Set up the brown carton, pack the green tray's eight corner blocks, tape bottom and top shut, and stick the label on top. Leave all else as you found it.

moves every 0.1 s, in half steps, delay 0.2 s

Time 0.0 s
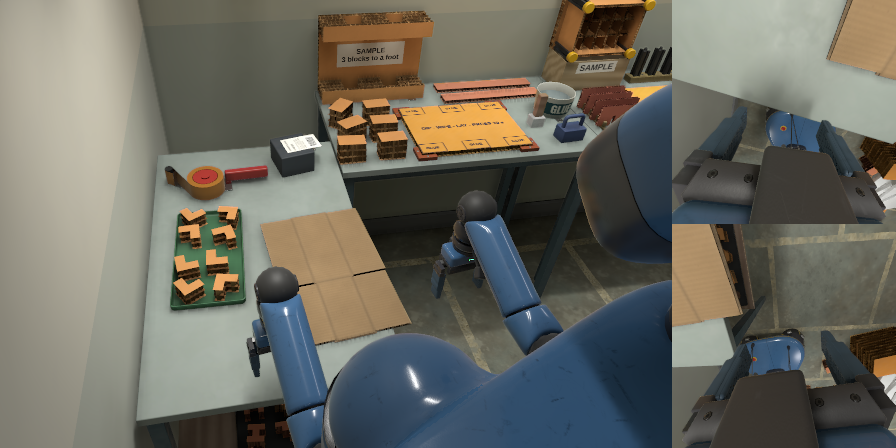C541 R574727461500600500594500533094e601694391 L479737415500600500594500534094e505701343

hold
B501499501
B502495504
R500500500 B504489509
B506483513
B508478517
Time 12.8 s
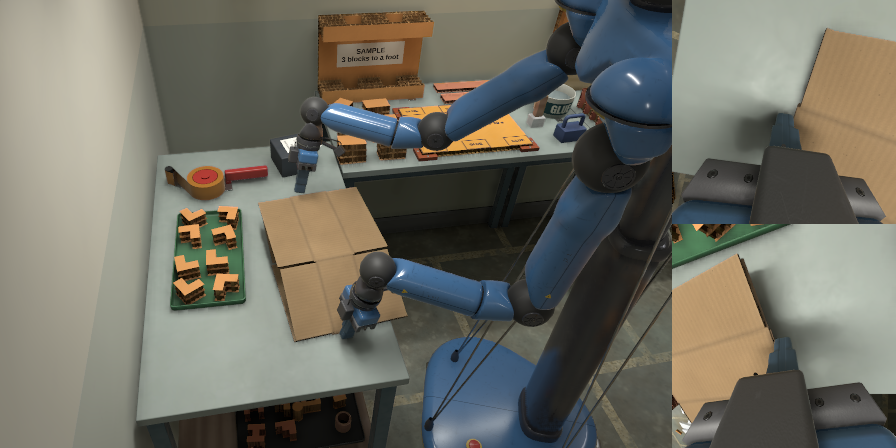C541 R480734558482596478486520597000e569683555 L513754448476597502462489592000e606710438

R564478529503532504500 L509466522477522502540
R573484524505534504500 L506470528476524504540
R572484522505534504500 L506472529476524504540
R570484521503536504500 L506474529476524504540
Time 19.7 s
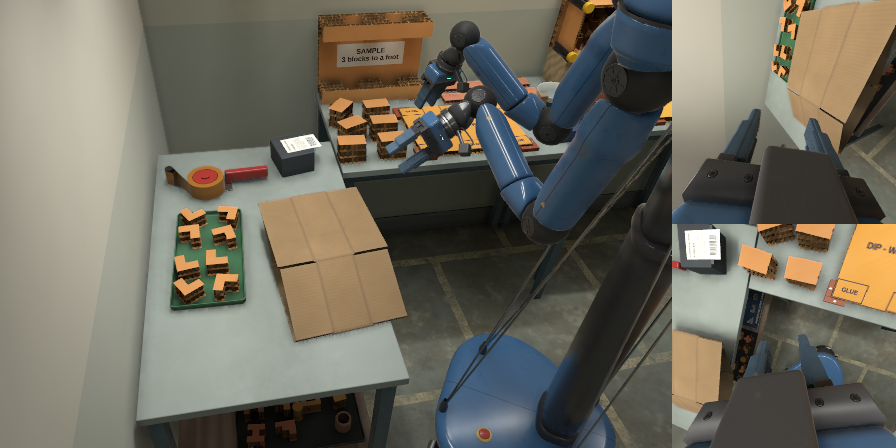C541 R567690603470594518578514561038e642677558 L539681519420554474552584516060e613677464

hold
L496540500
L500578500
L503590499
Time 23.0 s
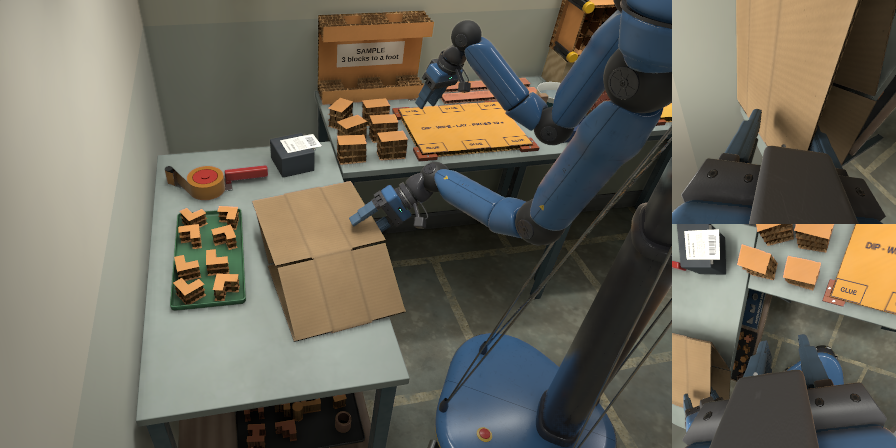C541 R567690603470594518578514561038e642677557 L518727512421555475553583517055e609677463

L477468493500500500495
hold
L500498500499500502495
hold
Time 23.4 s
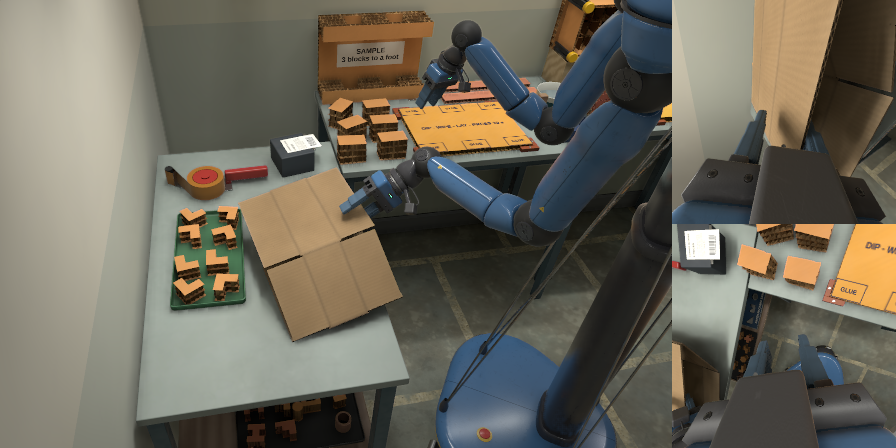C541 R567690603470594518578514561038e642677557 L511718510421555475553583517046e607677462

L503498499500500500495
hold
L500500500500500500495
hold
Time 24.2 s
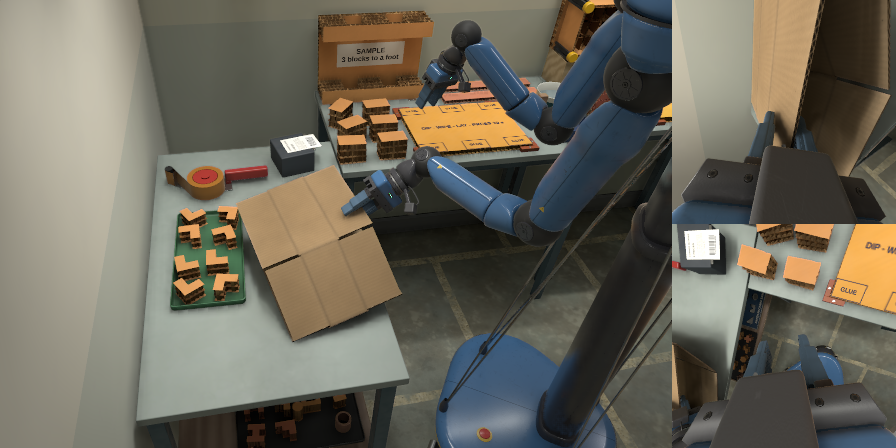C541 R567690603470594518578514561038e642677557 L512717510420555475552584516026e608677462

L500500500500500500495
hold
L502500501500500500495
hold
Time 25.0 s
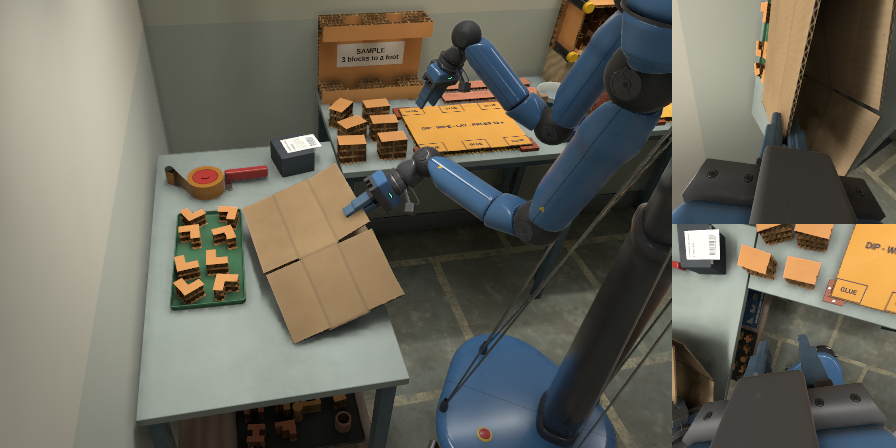C541 R567690603470594518578514561038e642677557 L512717510420554475552584517009e608677462

hold
hold
hold
L503456488
L507414477
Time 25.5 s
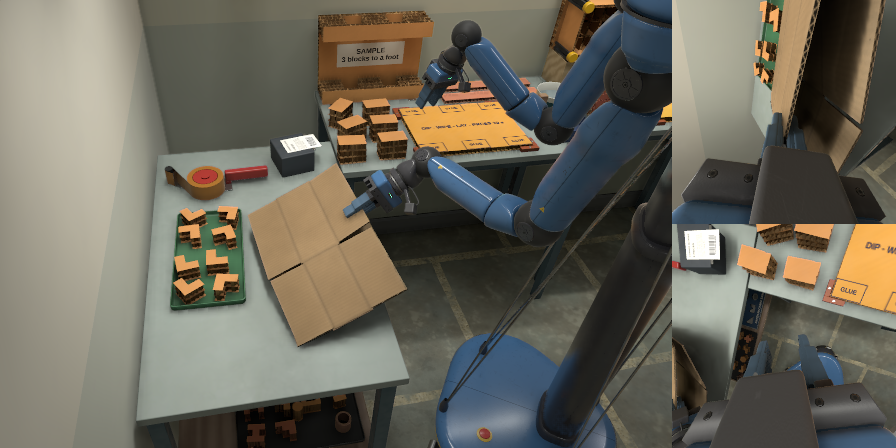C541 R567690603470594518578514561038e642677557 L512717510420554475552584516007e608677462

L510398471
L510398471500500500497
L504398482500500500500
L500406496500502496500
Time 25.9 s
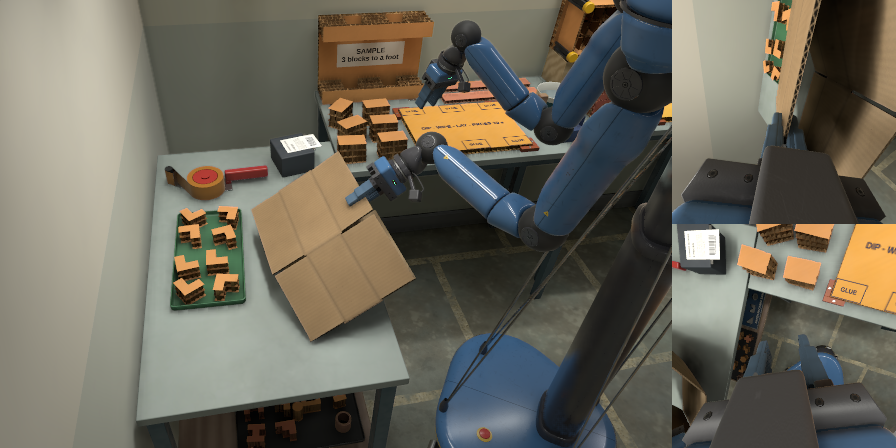C541 R567690603470594518578514561038e642677557 L513700505420555475553583516007e610678458

L491428518501508485500
L484450537500512473500
L480462550500514469500
L478468558502516470500
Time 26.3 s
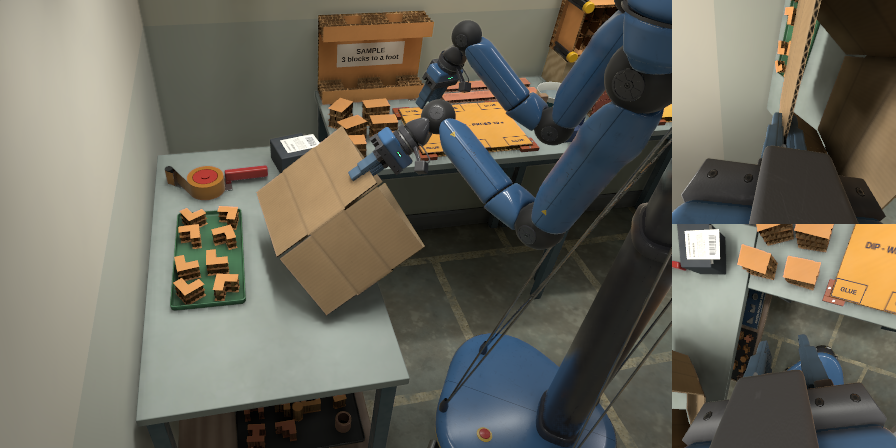C541 R567690603470594518578514561038e643677557 L513682506425562479561578514007e603676465

L479472561502516470500
L480478564502516470500
L481484566502516470500
L482488569502516468500
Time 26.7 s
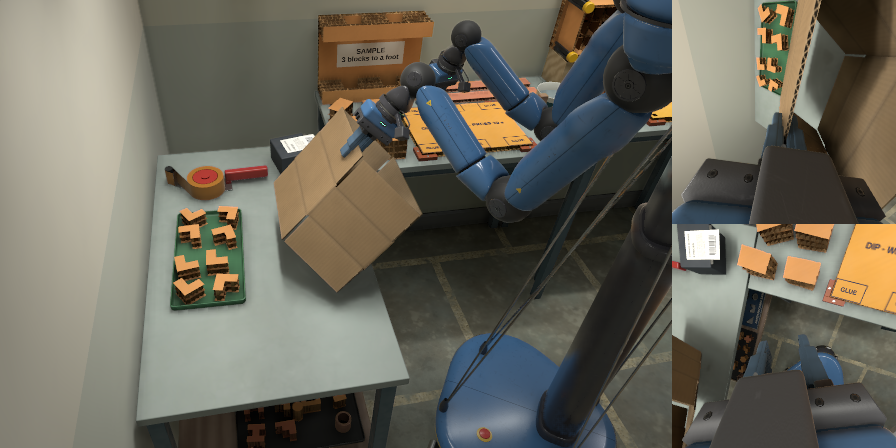C541 R567690603470594518578513561038e642677557 L508675519440579487579561506007e589668479

L484488568502516468500
L487484567502518470500
L491474569505518471500
L493468570507518472500
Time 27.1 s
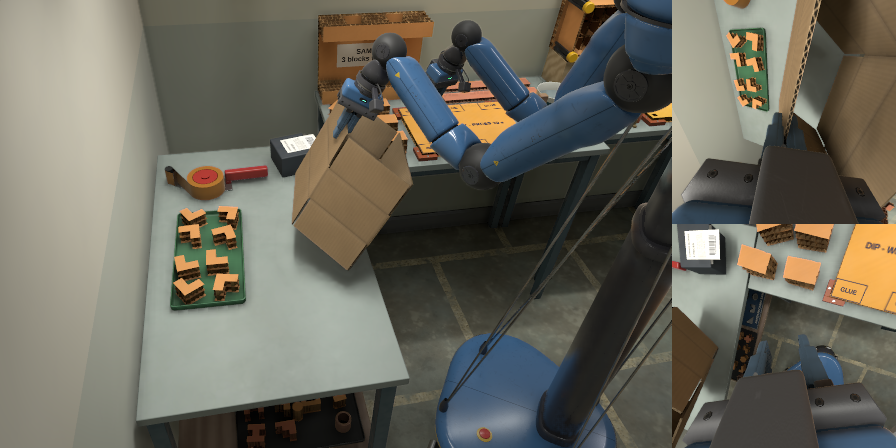C541 R567690603470594518578513561038e643677557 L504673535461592494592539495007e576655490

L498472568505518471500
L502482563502516470500
L507494559500514469500
L508502553499512470500
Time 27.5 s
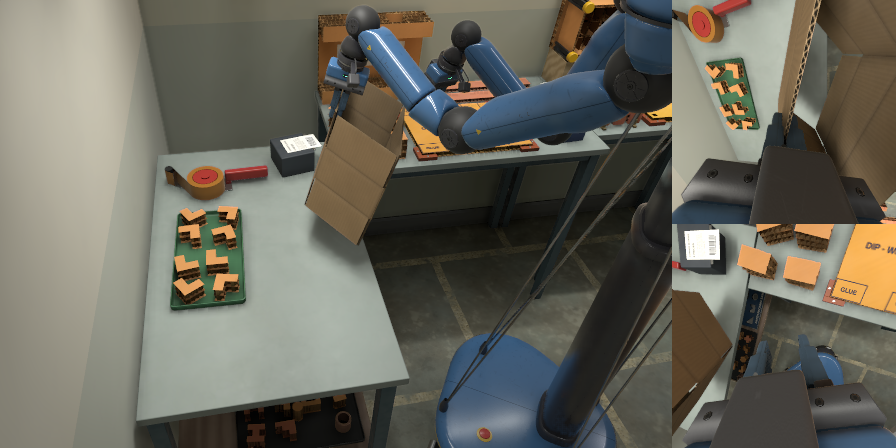C541 R567690603470594518578513561038e643677557 L503667550483599501597517483007e565638500

L507502532498508481500
L504500511
hold
hold
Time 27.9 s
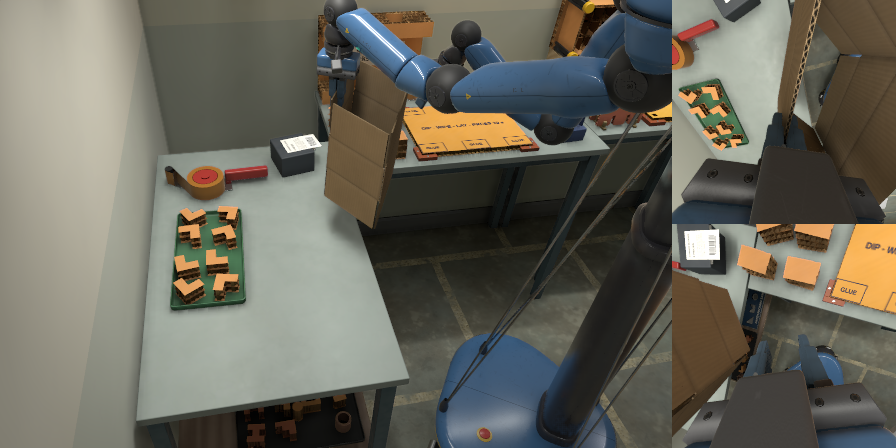C541 R566690603470594518578514561038e643677557 L504668559501600500597499475007e560625505

hold
hold
B500500503
B504500513
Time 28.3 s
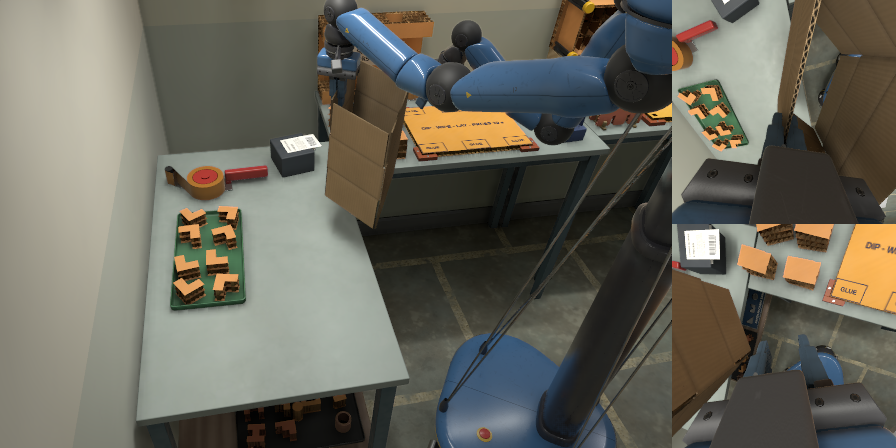C541 R567690603470594518578514561038e643677557 L504668559500600500597500476007e560626505

B509502528
B514503543
B517504554
B520505563
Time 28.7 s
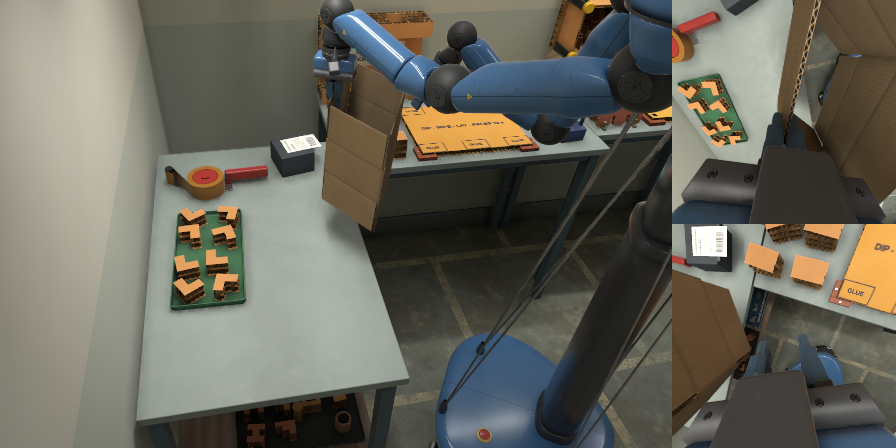C541 R559690598468594516574514566038e634677557 L499667551499600500598500481007e556626497

B522506568
L502498496501500498500 B522506569
B520506565
B518505559
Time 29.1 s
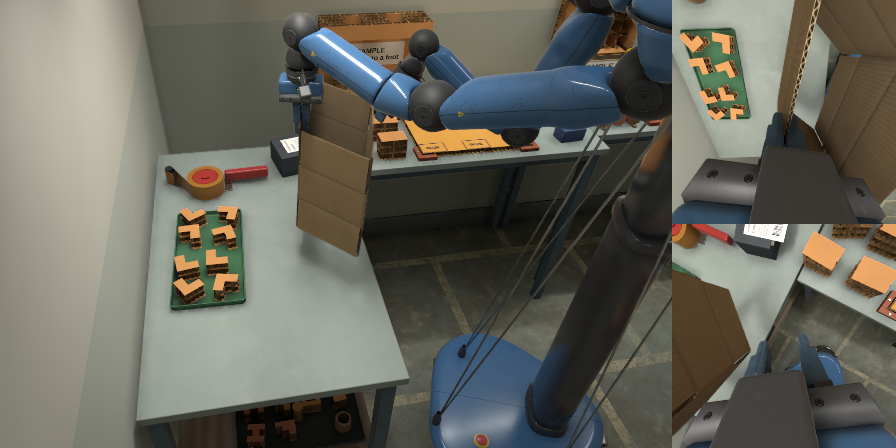C541 R528690577466594509560513579038e611677551 L479668518500600500600500501007e547626477

B515504550
B511502537
B506501522
hold
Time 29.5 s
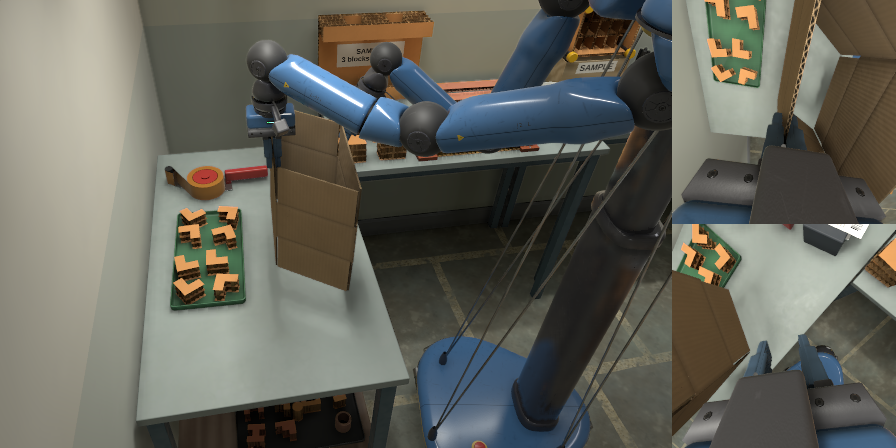C541 R508690553465594504545513588038e595677544 L469668487501600501598499518007e543626460

hold
hold
hold
hold
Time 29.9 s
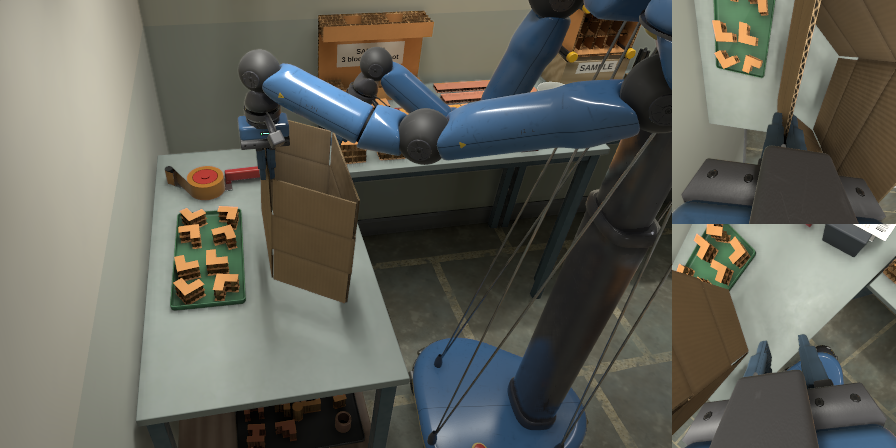C541 R506690551465594503543513589038e594677543 L469668484500600500598500520007e543626459

hold
L500540496
R495496496 L506578496
R473476473497500501500 L510590498
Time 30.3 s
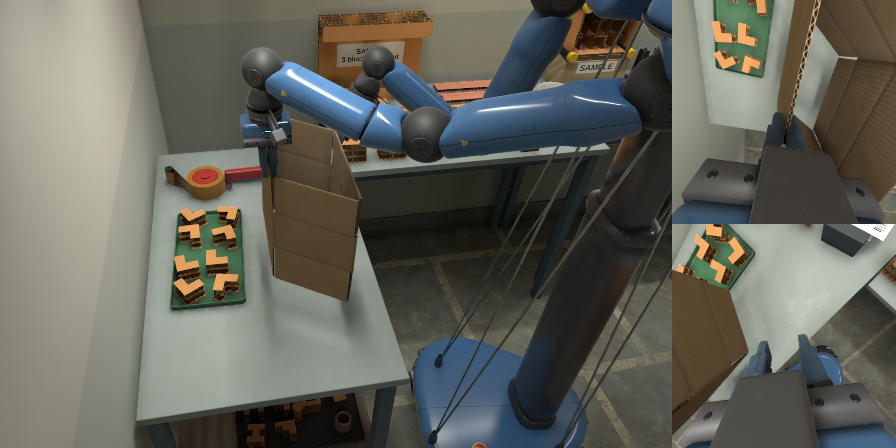C541 R506690550465594503543513589038e594677543 L468668483500600500598500521007e543627459

R447454449496498503500 L505584498500498500500
R433446436496498503500 L500568496
R431448433495498502500 L495552496
R432446433494498504500 L493544496
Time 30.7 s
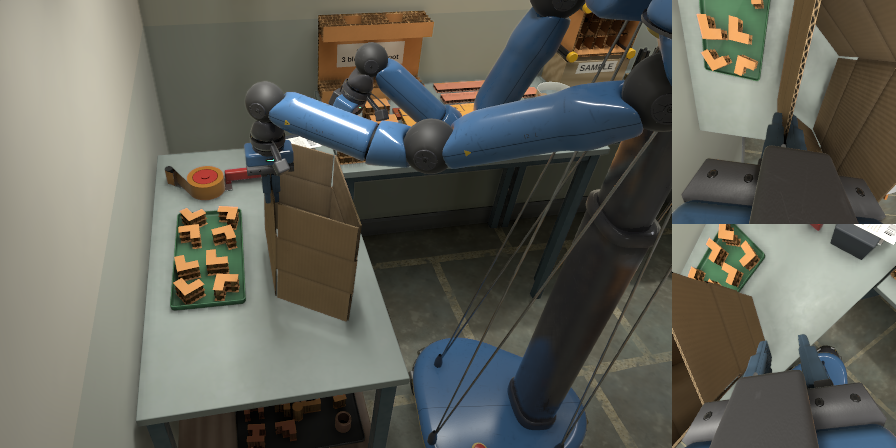C541 R498683543464593501542516589038e582673541 L470688483501600500598499521007e545631458

R433446436494498504500 L492538498
R433448436495498502500 L496520500
R440460441496498500500
R465512463500498487500
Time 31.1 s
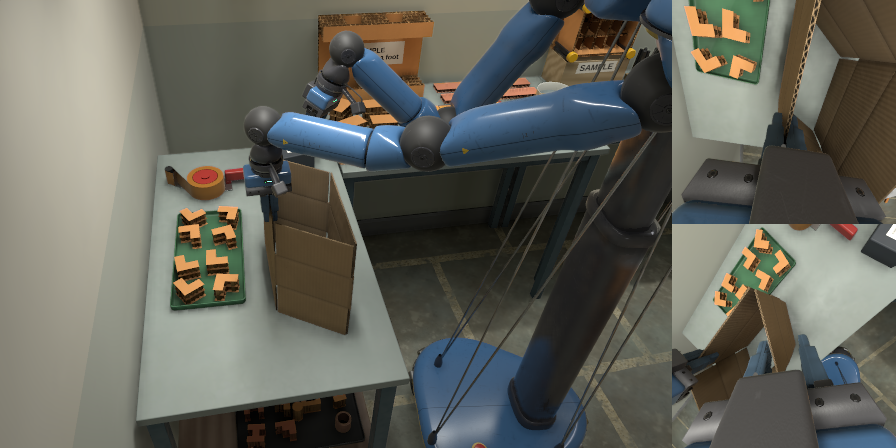C541 R482672528463593497541520589038e565665536 L468697482500600501598499522007e543627458

R493562488502498474500
R503552499501500480500
R501516503
hold
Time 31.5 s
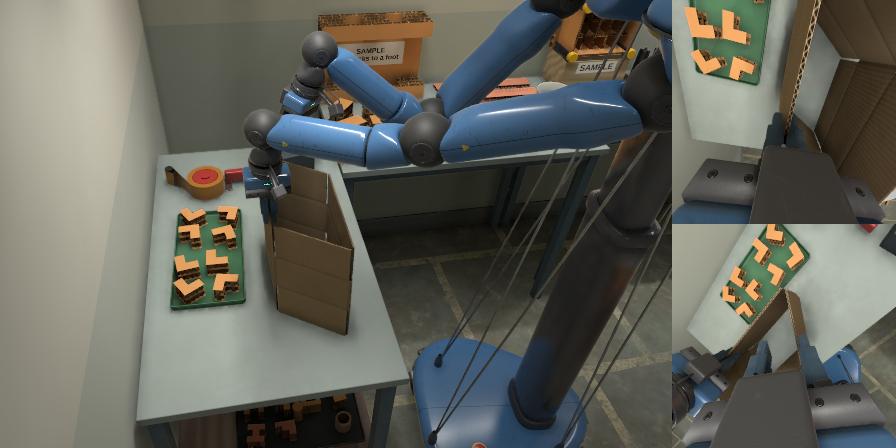C541 R476677521475597496542514589038e559660533 L468697482500600501598499522007e543627458

hold
R502500501
hold
hold
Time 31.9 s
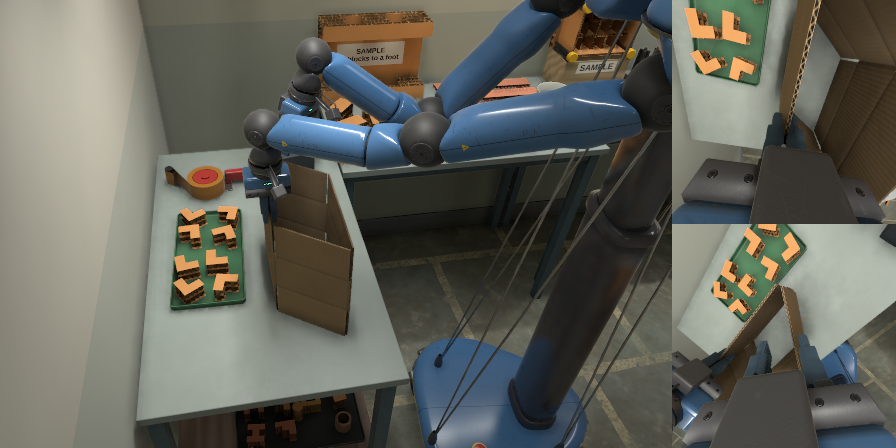C541 R476677521475597496543514589038e559660533 L468697482500600501598499522007e543627458

R499500502
hold
R501500503
hold
hold
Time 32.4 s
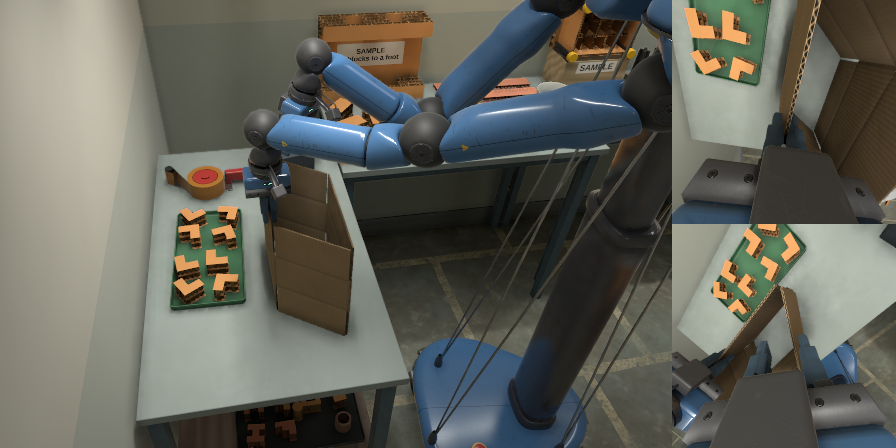C541 R476677522475597496543514589038e559660534 L468698482500600501598499522007e543627458

L503502499497500501531
hold
hold
hold
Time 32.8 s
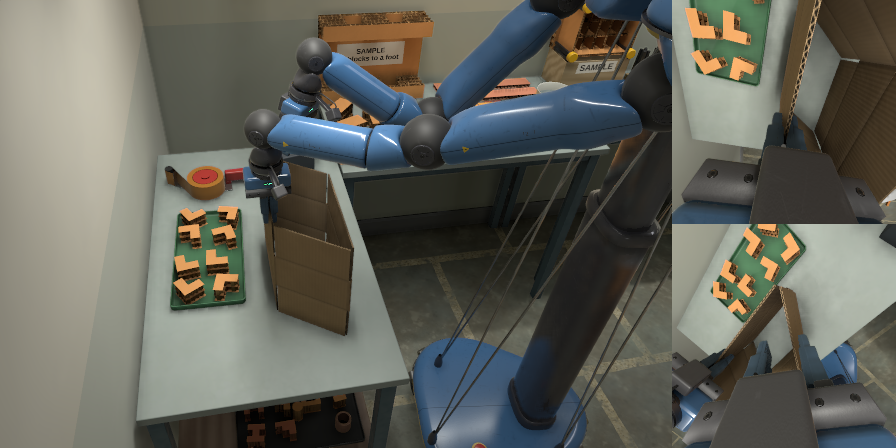C541 R476677522475597496543514589038e559660534 L468698482500600501598500522007e544629458

L500498500
hold
hold
hold
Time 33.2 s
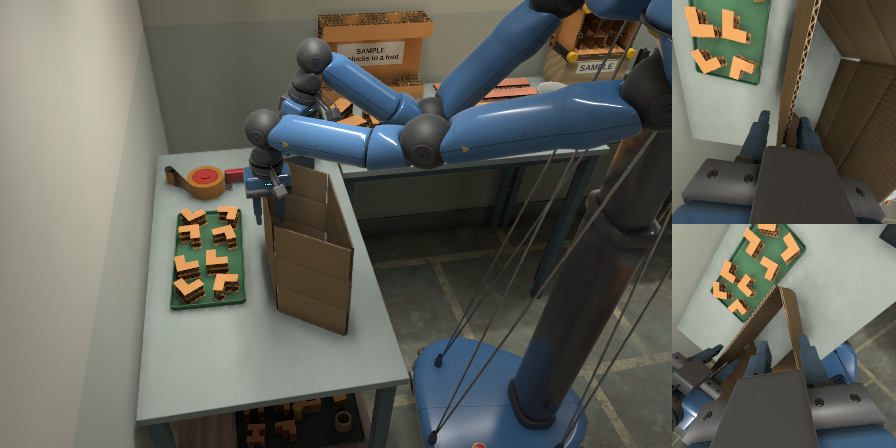C541 R476678522475597496543514589038e559660534 L468698482500600500598500522038e544628458

L500454500
L504416497500498500500
L513434486500486500500
L525470477500474500500
L531490468501468498500
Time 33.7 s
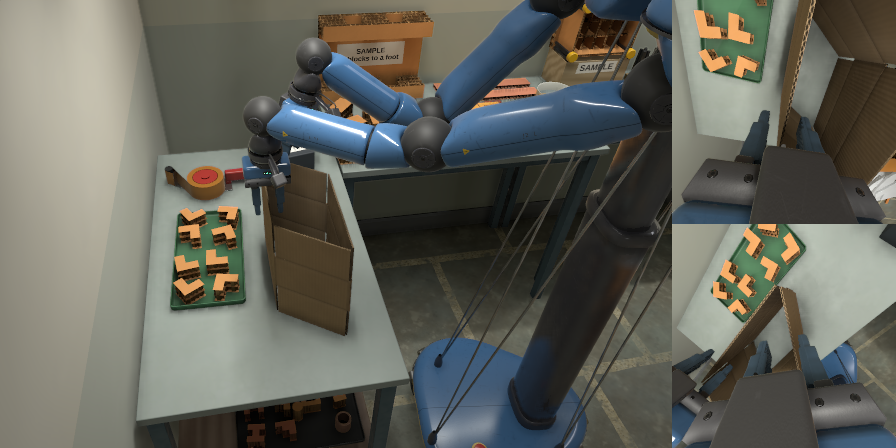C541 R476678522475597496543514589038e559660534 L468687482500600500597500524038e546632457

L533498465501464498500
L533500465498464499500
L533500469500466500500
L529500472502466505500
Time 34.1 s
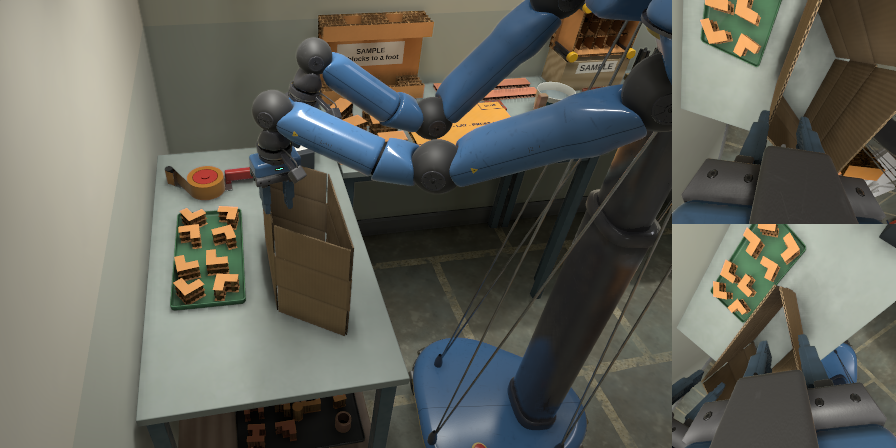C541 R476677522475597496543514589038e559660534 L475685475500600501588500547038e552643453

L525500472504468511500
L525500472505470513500
L525500472506468514500
L526500470506468514500
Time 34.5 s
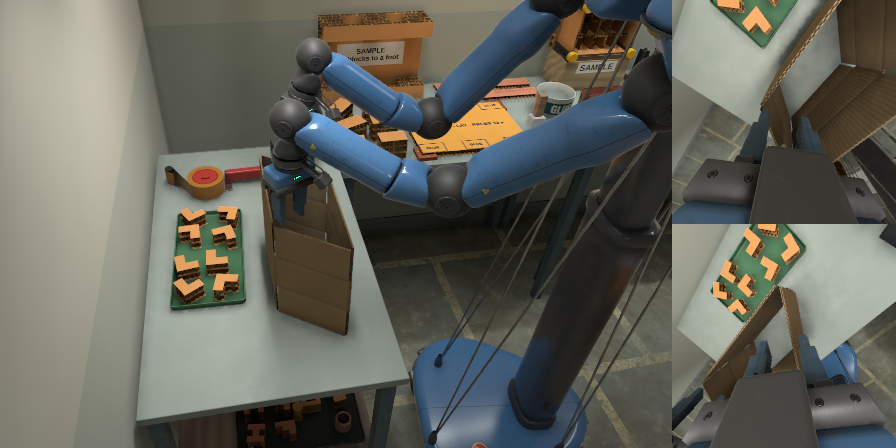C541 R476677522475597496543514589038e559660534 L481685468494600502573503568038e560653449

R501504498501498498500 L526500470505468512500
R501526498503494490500 L527500471506468510500
R503552499505490480500 L527504473507468508500
R504564500506492474500 L522524477504476497500
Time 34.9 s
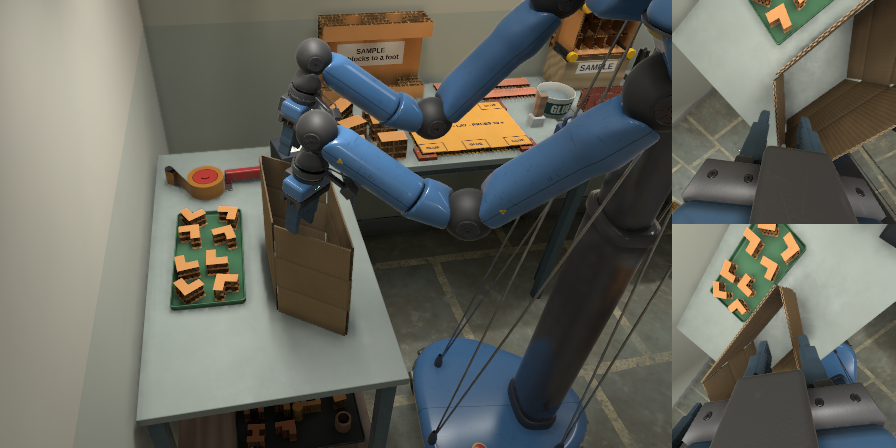C541 R476679522477597496542513590038e559660533 L487685462483598504553506584038e569662444

R506564501504496473500 L517546484499484484500
R504564500503500479500 L512562490496492476500
R504560502503500486495 L508564497494498471495
R502534501 L506540501496500480500
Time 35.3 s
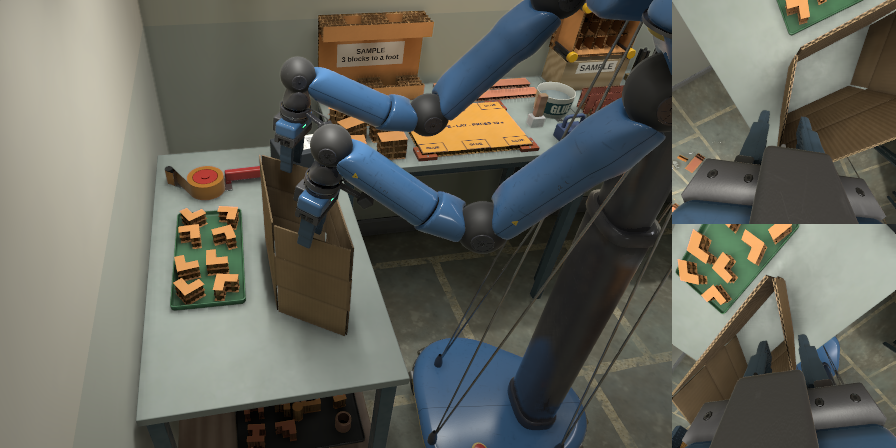C541 R477692522496600499539502592038e555657533 L492692457487599503539503592038e571664443

R502508501 L504512502497500492500
hold
R504498500500500500495
hold
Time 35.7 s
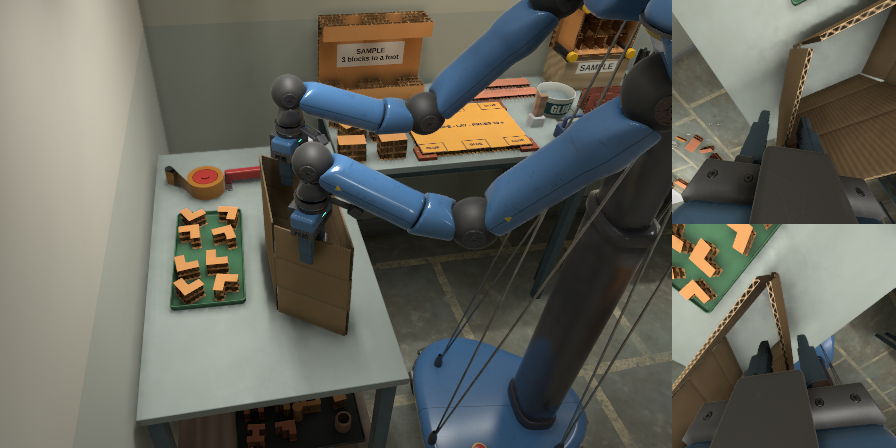C541 R477699522500600500539500592033e555657533 L492699457500600500539500592038e568661443

R498498499500500500495
L498500499500500500495
R500500500500500500495
L500500500500500500495
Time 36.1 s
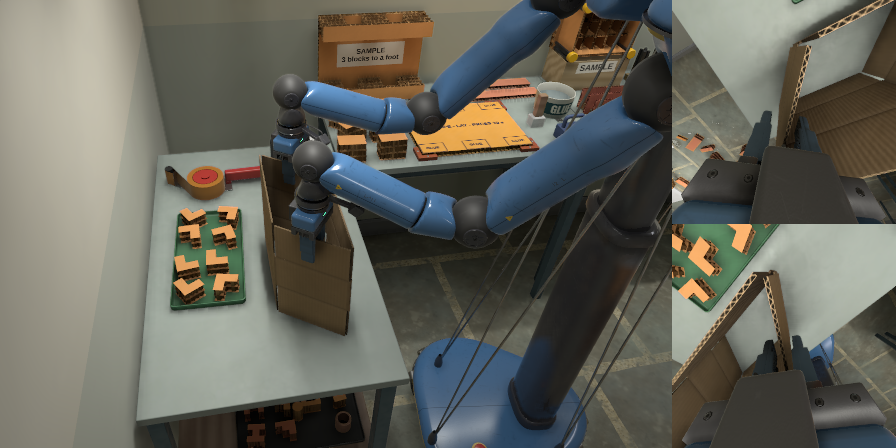C541 R478699522500600500539500592023e555657533 L493699457500600500539500592028e569661443

R502500501500500500495
L503498499500500500495
R500498500500500500496
L500500500500500500495
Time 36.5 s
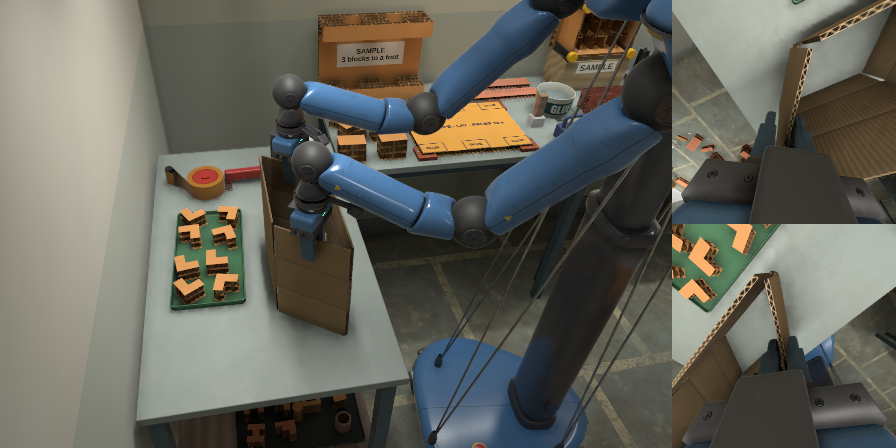C541 R478699522500600500539500592013e555657533 L492699457500600500539500592018e568661443

R500500500500500500497
R500496500 L500496500500500500496
R500490500 L502490501
R500488500500480500500 L502490501500480500497
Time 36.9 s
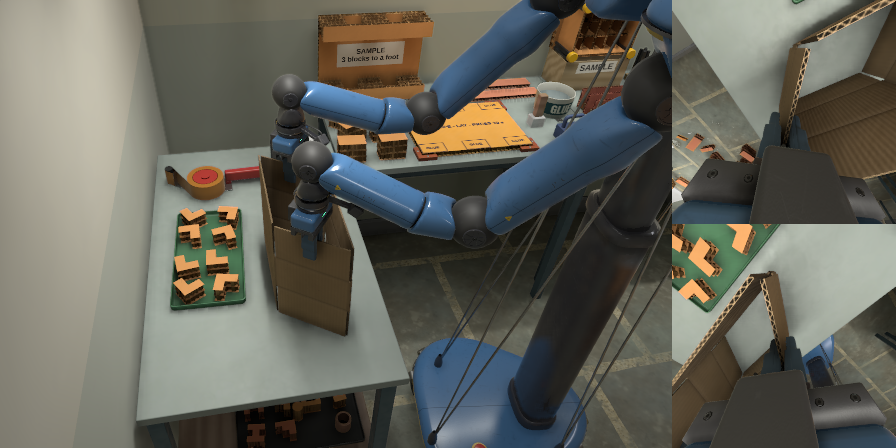C541 R478699522500600500539500592007e555657533 L492699457500600500539500592008e568661443

R503494499500452500500 L502494501500454500500
R503498499500438500500 L500498500500438500500
R502498501500434500500 L500498500500434500500
R500498500500434500500 L500498500500434500500
